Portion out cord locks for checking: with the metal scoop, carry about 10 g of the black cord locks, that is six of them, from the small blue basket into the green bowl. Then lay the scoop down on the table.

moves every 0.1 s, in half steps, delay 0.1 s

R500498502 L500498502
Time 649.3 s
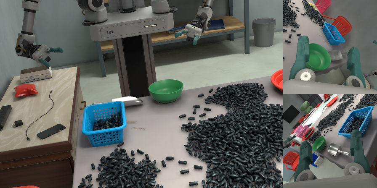C525 R393616618579507439442540429072e382544676 L529620639451507413418465544072e577553725

R504502501500498502500 L509498505500498500500e500504510
R510508500499494504500 L519498507500494500500e503512532
R522518499495490509500 L543498516500484500500e503520558
R534528497494484513500 L566498524500476500500e496522581
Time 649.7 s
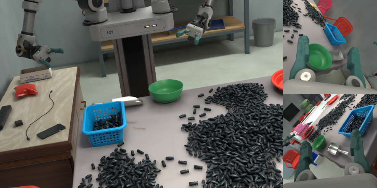C525 R395617617580508441443539428072e382545676 L532620640453507412416465542072e577554728

R546538495494476517500 L590500533500468500500e487526603
R552548494493472519497 L603500541498464500500e479520600
R558552493491470522500 L611498550498460500500e471502587
R558554493491470524500 L608498558500458500500
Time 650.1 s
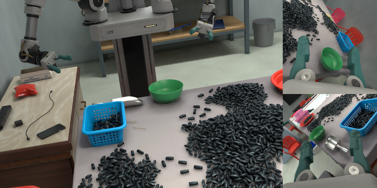C525 R404626616588516455452529417069e384549671 L551620647474507404409465522072e575558746

R558554493491470524500 L603500565500458500500
R557554491491470524500 L598500572500458500500
R555554492493470523500 L588500574500460500500
R556554494493470523497 L577498569500464500500
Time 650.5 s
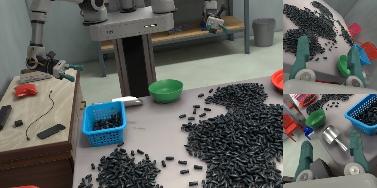C525 R416637614592528473468516407069e389554663 L571620661503508400407465494072e567555759

R556552494491472524500 L559498556498472500500
R555552492491472524500 L538498539498482500500e485490510
R555554492491470524500 L521500521500490500500e496490499
R553552492491470524496 Le499494496
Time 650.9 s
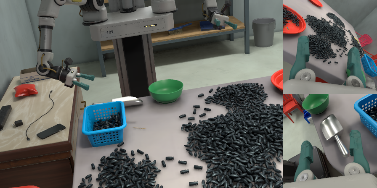C525 R428649612590542490486507401067e396560657 L582620671520507402409464479072e562552765

R551550492491472522500
R545544493493476519500
R534532495494482517500
R522522497496488511500 L498498502
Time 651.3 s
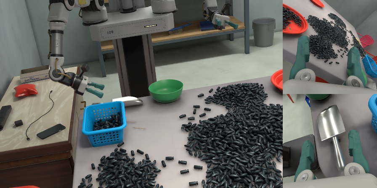C525 R438659611583555506506501400065e407566651 L583621671521508403409465478072e561552765

R512512500497494507500
hold
hold
R498498500
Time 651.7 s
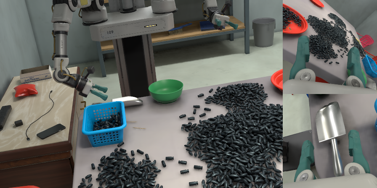C525 R440661610582557507509500400065e408566650 L583621671521508403409465478072e561552765

hold
hold
L498496502
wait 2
L498498502
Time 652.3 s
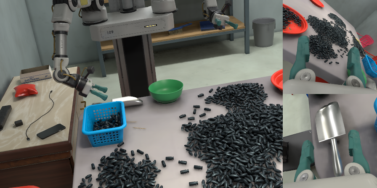C525 R440661610582557507509500400065e408566650 L582620671521508403409465478072e561551765

hold
R498498502500500500495
R500506502
R500516502500498500484
R504532501
R505546503500498500492
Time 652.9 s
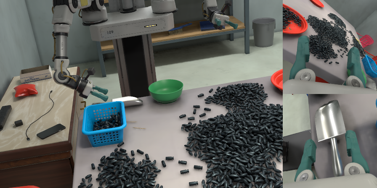C525 R440663610582557508510500400049e408568650 L582620671521508403409465478072e561551765

R509550503
R509542503
R509528503
R505518503
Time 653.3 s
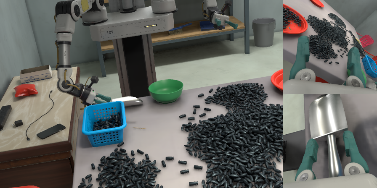C525 R442673611582557509511500401047e409577649 L582620671521508403409465478072e561551765

R502508502
hold
hold
R500500502500500500460
R500500502500500500460
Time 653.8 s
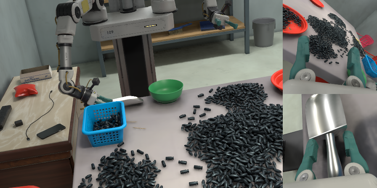C525 R443674611581557508510500401047e409579648 L582620671521508403409465478072e561551765

R500500502500500500460
hold
R500498502500500498460
R500498500500500498474
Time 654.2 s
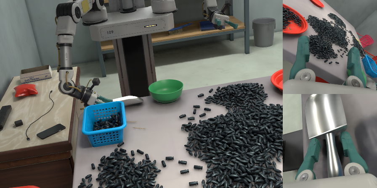C525 R443675611581558508510500401026e409579648 L582620671521508403409465478072e561551765

hold
hold
R498498502
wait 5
R498496502
hold
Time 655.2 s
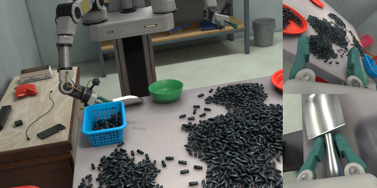C525 R443675611582557508510500401016e409579648 L582620671521508403409465478072e561551765

hold
R498496502
R498488502
R498476500
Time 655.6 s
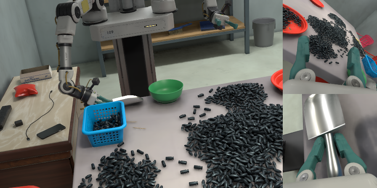C525 R443674611582557508510500401016e409578649 L582620671521508403409465478072e561551765

R497458496499500504500
R495440493499498508500
R489418483498498512500
R486408474496496517500
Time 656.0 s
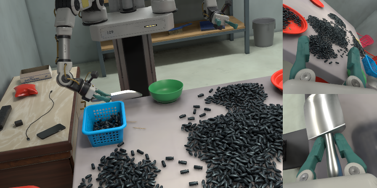C525 R442665610579561508510500401016e410571649 L582620671521508403409465478072e561551765

R480404465494496525500
R480410461492494529500
R477418455493496531500
R475430455493496533500
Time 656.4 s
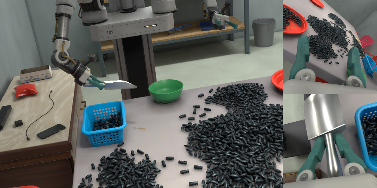C525 R438646602567574507513497401016e416554652 L582620671521508403409465478072e561551765

R472438452491496536500
R472444450489494536500
R474452449489496536500
R474456449489496536500
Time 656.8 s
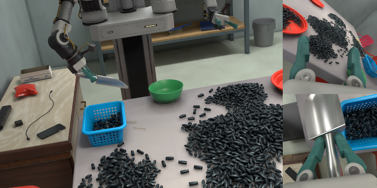C525 R433635592547588504517495402016e423547655 L582620671521508403409465478072e561551765

R474462449489496536500
R472468450489498536500e541516492
R472476448490498538500e547528489
R472480448490498538500e543534487
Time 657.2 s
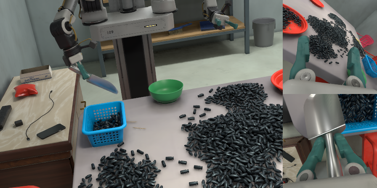C525 R427627582523597498521493402016e430548655 L582620671521508403409465478072e561551765

R472484448488498538500e534538487
R472486450487498536500e530544487
R477488457489498534500e524544486
R482492462490498530500e516542487
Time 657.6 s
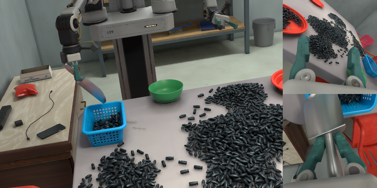C525 R422624571498600491524492403016e437556652 L582620671521508403409465478072e561551765

R488494472493498521500e509536491
R491498483496498513500e507528493
R495498493
R498500498498500502500
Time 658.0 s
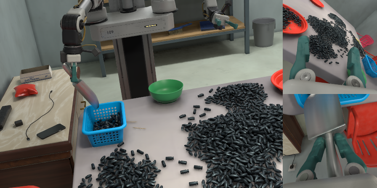C525 R420624566484598487526492404016e439563650 L582620671521508403409464478072e561551765

hold
hold
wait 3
R496498503
hold
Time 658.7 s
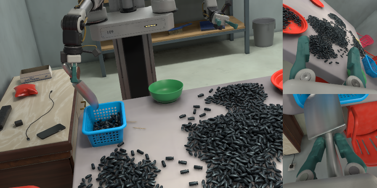C525 R420624566484598487526491404016e440563650 L582620671521508403409464478072e561551765

hold
hold
R505500505499502506500
R513502506496502513500
R526506510493504523500e561508517
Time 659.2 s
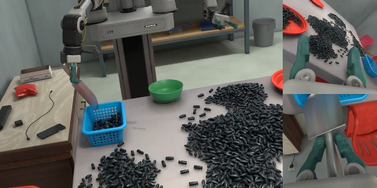C525 R420624566483598487525492404016e441563650 L582620671521508403409465478072e561551765

R532510513491508532500e578522523
R539514514489510536500e581534526
R541518514490508538500e575548529
R543522514490508538500e565560527
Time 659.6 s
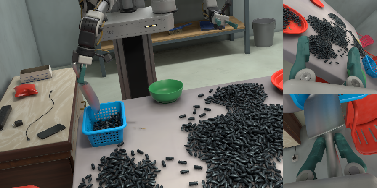C525 R426627568463591483523491403016e454566654 L583620671521508403409464478072e561551765

R542526512488508538500
R540530510487510536500
R538532510489508534500e515574508
R534534509492506528500e500568502
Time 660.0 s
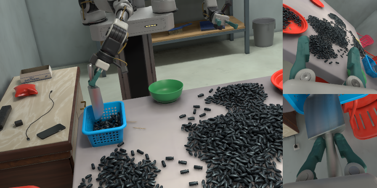C525 R435632570440577479519488403016e465579659 L583620671521508403409464478072e561551765

R528534510495504519500e494554501
R517530507
R511522506502500498500
R505514503504498487500
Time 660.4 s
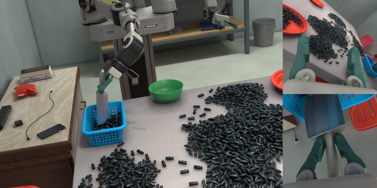C525 R441639572428566478518487402016e464590659 L582620671521508403409464478072e561551765

R498512502507498477500
R496510501508498471500
R492506499509498468500
R488502498511496464500
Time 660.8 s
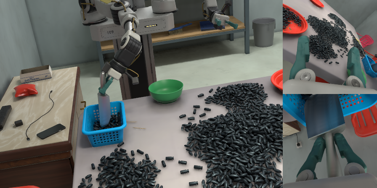C525 R441641572436574479517488402016e465588659 L582620671521508402409464478072e561551765

R479496497512496460500
R469488495514496459500
R460478490514496459500
R453470487512496458500
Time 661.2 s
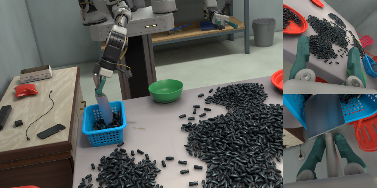C525 R438640571456589484517491402016e461580656 L582620671521508402409464478072e561551765

R452468487510498460500
R452466487510498462500
R450466487510498462500
R452474493508504462500
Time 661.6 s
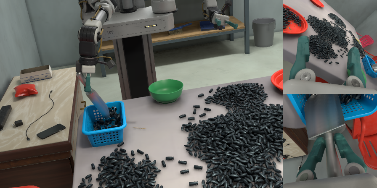C525 R429635568483598492517495402016e446574650 L583620671521508402409464478072e561551765

R456486501505512465500
R461496510503520469500
R466500515504526471500
R470502519504528471500
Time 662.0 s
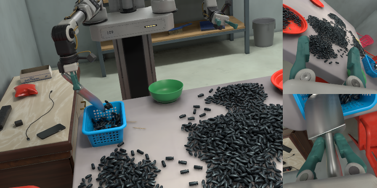C525 R420632567507600496509496401016e430574647 L582620671521508402409465478072e561551765

R471506521504528471500
R475508524504526471500
R475508524504526471500
R480508525504526471500
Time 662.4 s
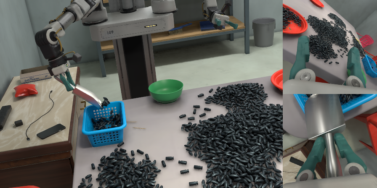C525 R414633571527596496489499401016e426571647 L582620671521508402409465478072e561551765

R480508525504526471500
R484508527504526471500
R486510524502526473500
R491508520503520479500
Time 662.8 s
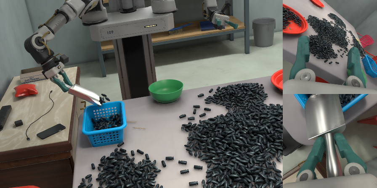C525 R411635576544589491471505405016e424568647 L582620671521508403409465478072e561551765

R494504515502514486500
R497500509501506492500
R499498504
hold
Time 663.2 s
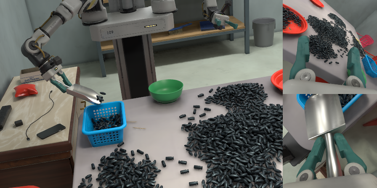C525 R409637578553584487461510408016e422567648 L582620671521508403409465478072e561551765

hold
hold
hold
hold
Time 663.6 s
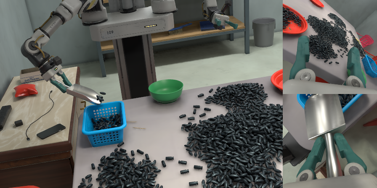C525 R409637579553584487462510408016e422567648 L582620671521508403409465478072e561551765

hold
hold
hold
hold
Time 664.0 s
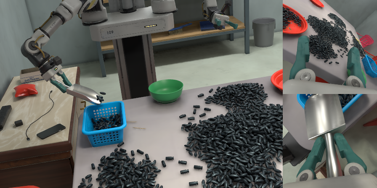C525 R409637579553584487462510408016e422567648 L582620671521508403409465478072e561551765

hold
hold
hold
hold
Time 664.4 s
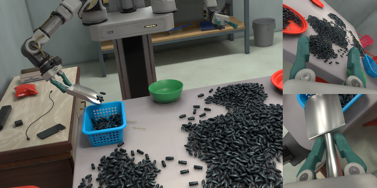C525 R409637579553584487462510408016e422567648 L582620671521508403409465478072e561551765

hold
hold
hold
hold
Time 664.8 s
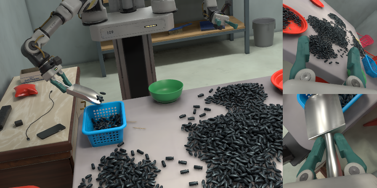C525 R409637579553584487462510408016e422567648 L582620671521508403409465478072e561551765

hold
hold
hold
hold
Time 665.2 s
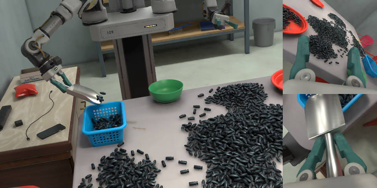C525 R409637579553584487462510408016e422567648 L582620671521508403409465478072e561551765

hold
hold
hold
hold
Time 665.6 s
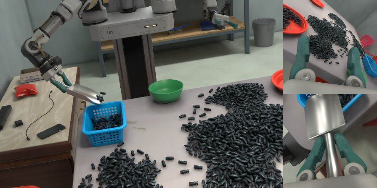C525 R409637579553584487462510408016e422567648 L582620671521508403409465478072e561551765

hold
hold
hold
hold
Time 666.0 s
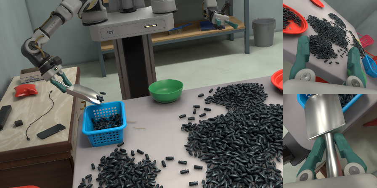C525 R409637579553584487462510408016e422567648 L582620671521508403409465478072e561551765

hold
hold
hold
hold
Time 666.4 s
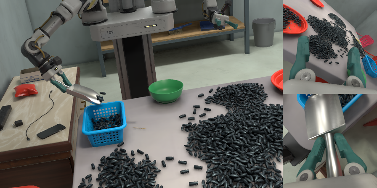C525 R409637579553584487462510408016e422567648 L582620671521508403409465478072e561551765

hold
hold
hold
hold
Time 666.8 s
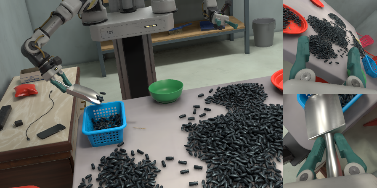C525 R409637579553584487462510408016e422567648 L582620671521508403409465478072e561551765

hold
hold
hold
hold
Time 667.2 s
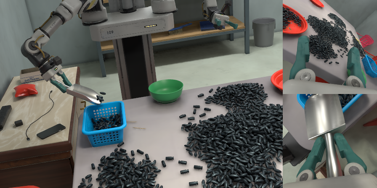C525 R409637579553584487462510408016e422567648 L582620671521508403409465478072e561551765

hold
hold
hold
hold
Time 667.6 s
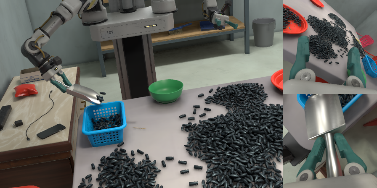C525 R409637579553584487462510408016e422567648 L582620671521508403409465478072e561551765

hold
hold
hold
hold
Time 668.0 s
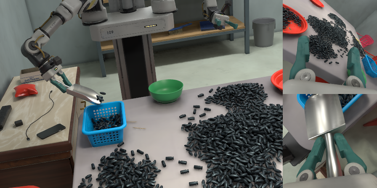C525 R409637579553584487462510408016e422567648 L582620671521508403409465478072e561551765

hold
hold
hold
hold
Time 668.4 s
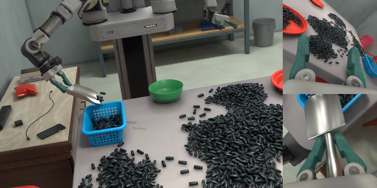C525 R409637579553584487462510408016e422567648 L582620671521508403409465478072e561551765

hold
hold
hold
hold
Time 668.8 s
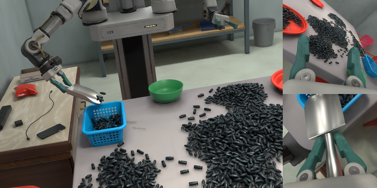C525 R409637579553584487462510408016e422567648 L582620671521508403409465478072e561551765

hold
hold
hold
hold
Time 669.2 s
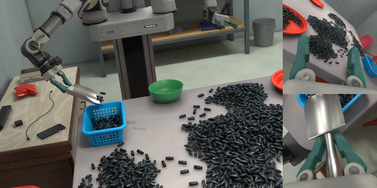C525 R409637579553584487462510408016e422567648 L582620671521508403409465478072e561551765

hold
hold
hold
hold
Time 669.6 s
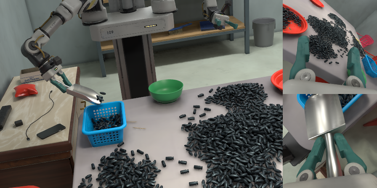C525 R409637579553584487462510408016e422567648 L582620671521508403409465478072e561551765

hold
hold
hold
hold
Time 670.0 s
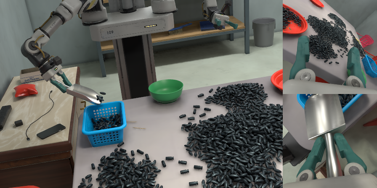C525 R409637579553584487462510408016e422567648 L582620671521508403409465478072e561551765

hold
hold
hold
hold
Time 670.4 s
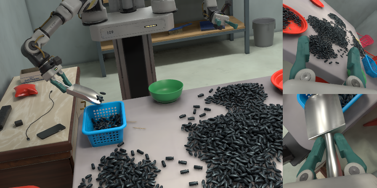C525 R409637579553584487462510408016e422567648 L582620671521508403409465478072e561551765

hold
hold
hold
hold
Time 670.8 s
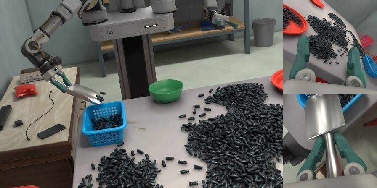C525 R409637579553584487462510408016e422567648 L582620671521508403409465478072e561551765

hold
hold
hold
hold
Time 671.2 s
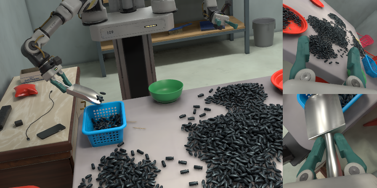C525 R409637579553584487462510408016e422567648 L582620671521508403409465478072e561551765

hold
hold
hold
hold
